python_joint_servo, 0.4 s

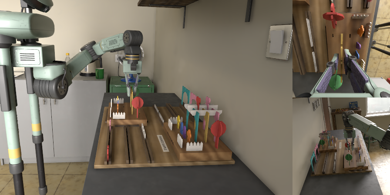R joints -69 110 64 121 60 100 32, 583 15 130, 0 0 -100, -100 1 0, 15. Torso joints 600. Base. Camera 501 -1075 386, 13 96 -25, 99 -13 3
arm.servo_j([-1.207, 1.913, 1.122, 2.106, 1.039, 1.749, 0.553])
arm.gripper.move(0.015)
torso.move(0.600)
base.move(0.000, 0.000, 0.000)

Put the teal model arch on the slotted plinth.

arm.servo_j([-1.205, 1.926, 1.100, 2.086, 1.020, 1.766, 0.558])
arm.gripper.move(0.016)
